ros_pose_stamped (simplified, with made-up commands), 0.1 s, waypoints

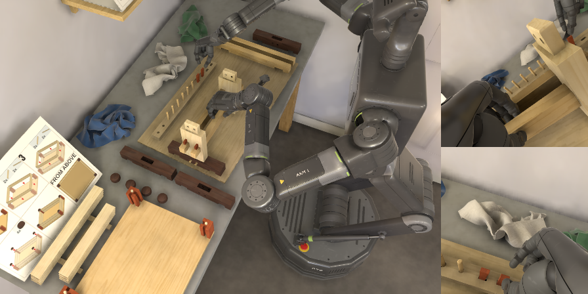R 638 -231 95, 11 32 -94, 94 -35 -1, 8, tips 15 30 125, 16 63 125, 6 43 74, -10 40 66, -21 39 60. L 492 29 135, 20 -3 -98, -94 26 -20, 15, tips 15 -31 124, 21 -61 126, 4 -62 125, -12 -62 121, -27 -57 108. Base. Camera 245 868 1223, 16 -53 -83, -97 -25 -3
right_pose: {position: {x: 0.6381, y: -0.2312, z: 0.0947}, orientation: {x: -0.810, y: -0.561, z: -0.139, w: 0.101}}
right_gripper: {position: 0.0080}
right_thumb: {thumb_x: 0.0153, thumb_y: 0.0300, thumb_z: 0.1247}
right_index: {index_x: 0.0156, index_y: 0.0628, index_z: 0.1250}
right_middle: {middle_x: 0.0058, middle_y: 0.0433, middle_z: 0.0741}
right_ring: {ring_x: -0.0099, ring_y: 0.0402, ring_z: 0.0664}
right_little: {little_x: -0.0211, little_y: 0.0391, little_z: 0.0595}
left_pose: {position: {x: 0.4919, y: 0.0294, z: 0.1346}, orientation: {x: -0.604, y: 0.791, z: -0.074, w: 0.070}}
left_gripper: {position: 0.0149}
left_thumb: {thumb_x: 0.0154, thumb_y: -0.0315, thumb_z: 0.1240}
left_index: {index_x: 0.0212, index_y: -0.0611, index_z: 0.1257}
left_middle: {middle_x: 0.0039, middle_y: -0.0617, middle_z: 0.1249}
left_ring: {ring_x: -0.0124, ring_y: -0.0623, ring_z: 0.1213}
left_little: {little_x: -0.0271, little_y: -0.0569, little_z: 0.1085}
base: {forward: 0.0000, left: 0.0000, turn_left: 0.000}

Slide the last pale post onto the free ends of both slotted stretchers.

right_pose: {position: {x: 0.6381, y: -0.2311, z: 0.0928}, orientation: {x: -0.810, y: -0.559, z: -0.143, w: 0.104}}
right_gripper: {position: 0.0082}
right_thumb: {thumb_x: 0.0152, thumb_y: 0.0301, thumb_z: 0.1247}
right_index: {index_x: 0.0154, index_y: 0.0634, index_z: 0.1250}
right_middle: {middle_x: 0.0057, middle_y: 0.0432, middle_z: 0.0739}
right_ring: {ring_x: -0.0100, ring_y: 0.0401, ring_z: 0.0668}
right_little: {little_x: -0.0214, little_y: 0.0395, little_z: 0.0596}
left_pose: {position: {x: 0.4910, y: 0.0282, z: 0.1333}, orientation: {x: -0.605, y: 0.790, z: -0.077, w: 0.066}}
left_gripper: {position: 0.0001}
left_thumb: {thumb_x: 0.0172, thumb_y: -0.0548, thumb_z: 0.1157}
left_index: {index_x: 0.0200, index_y: -0.0479, index_z: 0.1205}
left_middle: {middle_x: 0.0043, middle_y: -0.0558, middle_z: 0.1226}
left_ring: {ring_x: -0.0121, ring_y: -0.0585, ring_z: 0.1199}
